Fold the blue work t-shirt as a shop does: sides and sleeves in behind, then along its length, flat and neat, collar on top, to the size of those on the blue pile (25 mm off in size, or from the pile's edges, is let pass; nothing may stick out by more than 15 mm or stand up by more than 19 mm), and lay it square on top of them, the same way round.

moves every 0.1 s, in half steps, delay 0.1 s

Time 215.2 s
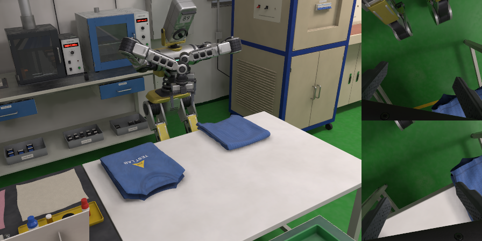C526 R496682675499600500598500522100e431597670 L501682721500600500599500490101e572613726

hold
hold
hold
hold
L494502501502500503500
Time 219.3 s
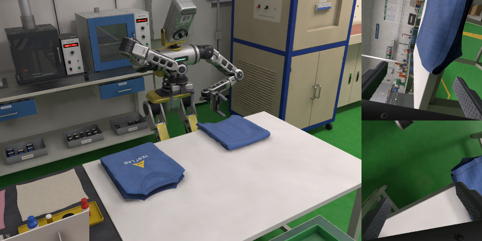C526 R496682674499600501598500521100e431597669 L561704714548509413495600507101e590683807

hold
hold
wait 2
B492500500
B478500500
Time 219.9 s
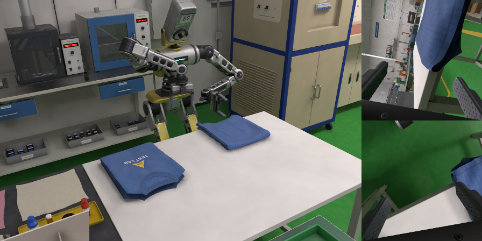C526 R496682674499600501598500521100e431597669 L561705715548509413495600507101e590683807

L499498503 B467500500
B466500500
B476500500
L501500497502500499500
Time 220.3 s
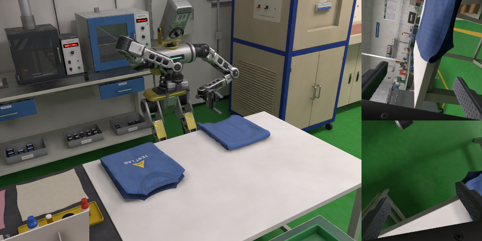C526 R490682686500600500598500522100e426597679 L555704726548508413495600507101e584683817

hold
hold
hold
hold
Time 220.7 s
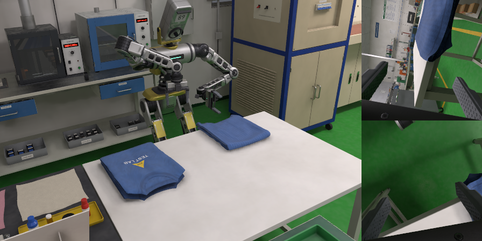C526 R490682686499600501598500521100e424597681 L555704726548509413496600508101e583683819

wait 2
R501502502
R509506506502498496500
R518512514506494491500
R527518521509490488500
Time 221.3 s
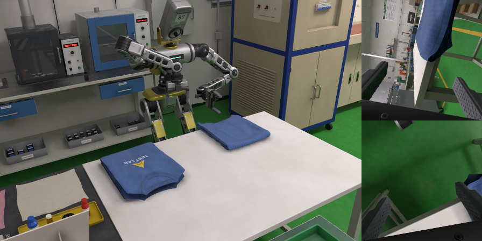C526 R490683687500600501598499522100e425597681 L555704727548509413496600508101e583683819

R538522528513486483500
R547526537515484479500e514528484
R556528545519484474500e516532483
R563530555520482468500e515542479
